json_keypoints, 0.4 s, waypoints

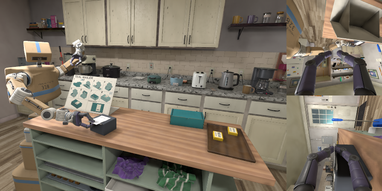R 711 -562 80, 95 -32 0, 0 0 -100, 0, tips 0 -6 145, 0 5 146. L 344 23 346, 4 -74 -67, 100 5 1, 13, tips 0 15 146, 0 -14 146. Base. Camera 1024 -1343 468, -4 96 -27, 100 5 3
{"right": {"points": [597.5, -522.6, 79.8, 711.0, -561.6, 89.5, 711.0, -561.5, 69.5], "thumb": [0.0, -5.6, 144.8], "index": [0.0, 4.8, 145.7]}, "left": {"points": [339.3, 112.2, 426.1, 360.3, 23.8, 346.0, 327.5, 22.3, 345.8], "thumb": [0.0, 15.1, 145.9], "index": [0.0, -14.4, 146.3]}, "base": [0.0, 0.0, 0.000]}

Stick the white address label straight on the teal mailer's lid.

{"right": {"points": [600.3, -515.5, 121.7, 713.8, -554.5, 131.5, 713.8, -554.4, 111.5], "thumb": [0.0, 17.2, 130.6], "index": [0.0, -29.4, 121.4]}, "left": {"points": [339.0, 112.4, 426.2, 360.3, 24.0, 346.2, 327.0, 22.5, 345.9], "thumb": [0.0, 15.4, 145.8], "index": [0.0, -14.7, 146.4]}, "base": [0.1, -0.1, 0.000]}
